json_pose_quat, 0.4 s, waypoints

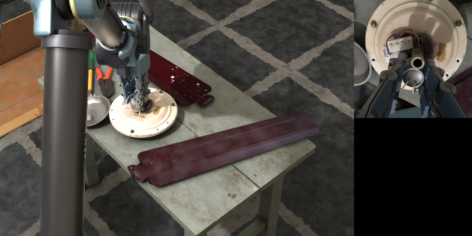R 251 723 591, 0 1 -100, 89 -45 0, 26. Camera 506 -399 1643, -9 70 -71, 100 9 -4
{"arm": {"position": [0.251, 0.723, 0.591], "rotation": [0.005, -0.852, -0.524, -0.003], "gripper": 0.026}}

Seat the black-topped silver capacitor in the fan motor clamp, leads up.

{"arm": {"rotation": [0.005, -0.852, -0.524, -0.004], "gripper": 0.060}}
